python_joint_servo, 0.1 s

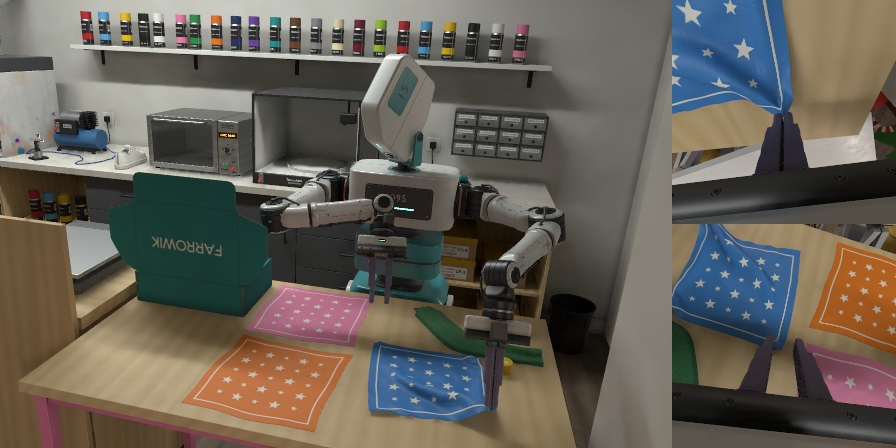R joints 86 16 -82 125 -128 101 90, 432 12 120, 60 13 -79, 21 -98 1, 28. L joints 97 35 -105 62 -95 60 -145, 710 303 68, 46 3 -89, -8 100 0, 2. Torso joints 317. Base. Camera 1704 224 747, -92 -24 -32, -27 96 4
right.servo_j([1.495, 0.283, -1.428, 2.185, -2.231, 1.754, 1.565])
right.gripper.move(0.028)
left.servo_j([1.697, 0.614, -1.837, 1.081, -1.654, 1.043, -2.532])
left.gripper.move(0.002)
torso.move(0.317)
base.move(0.000, 0.000, 0.000)

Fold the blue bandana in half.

left.servo_j([1.646, 0.596, -1.836, 1.037, -1.664, 0.986, -2.564])
left.gripper.move(0.000)
